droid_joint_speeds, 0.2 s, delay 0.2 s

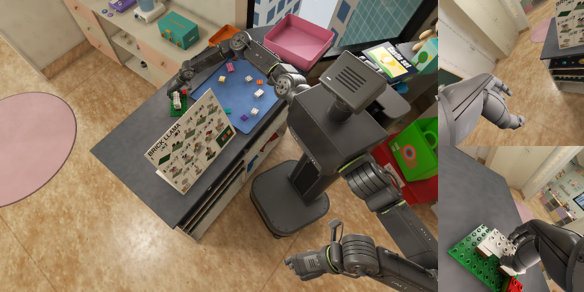R joints 33 87 -62 70 103 -25 -5, 435 -652 66, 1 2 -100, 94 -33 1, 25, tips 13 20 104, 19 58 105, 4 57 105, -8 36 47, -18 35 43. L joints 134 90 -102 134 94 -81 31, 382 299 361, 0 0 -100, -97 26 0, 30, tips 13 -10 104, 12 -69 105, 5 -37 63, -8 -34 55, -17 -32 50. Torso joints 719. Base. Camera 555 240 1157, -16 -42 -89, -89 45 -6

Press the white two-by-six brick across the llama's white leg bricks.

[0.00, -0.01, 0.00, -0.01, 0.02, -0.01, -0.02, 0.88, 0.000, 0.000, 0.000, 0.000, 0.000, 0.000, 0.000, 0.000, 0.000, 0.000, 0.000, 0.000, 0.000, 0.000, 0.000, 0.00, 0.00, 0.00, 0.00, 0.00, 0.00, 0.00, 0.63, 0.000, 0.000, 0.000, 0.000, 0.000, 0.000, 0.000, 0.000, 0.000, 0.000, 0.000, 0.000, 0.000, 0.000, 0.000, 0.000, 0.000, 0.000, 0.00]
